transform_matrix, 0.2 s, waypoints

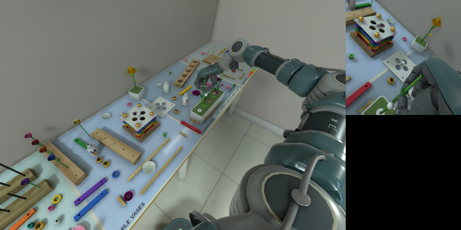R 478 -469 194, -8 15 -99, 79 61 3, 0, tips 18 36 106, 19 53 108, 7 43 70, -10 41 62, -21 40 56. Base. Head -34 49. Camera 117 -50 629, 54 -37 -75, -56 -83 0
matrix: -0.603 0.794 -0.076 0.478 0.780 0.607 0.152 -0.469 0.167 0.032 -0.985 0.194; gripper: 0.000; thumb: 0.018 0.036 0.106; index: 0.019 0.053 0.108; middle: 0.007 0.043 0.070; ring: -0.010 0.041 0.062; little: -0.021 0.040 0.056
base: 0.000 0.000 0.000
head: -0.600 0.848

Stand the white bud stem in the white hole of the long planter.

matrix: -0.604 0.793 -0.076 0.479 0.779 0.608 0.151 -0.470 0.166 0.033 -0.986 0.186; thumb: 0.017 0.038 0.106; index: 0.019 0.051 0.107; ring: -0.010 0.040 0.062; little: -0.021 0.040 0.058
base: 0.000 -0.001 0.001
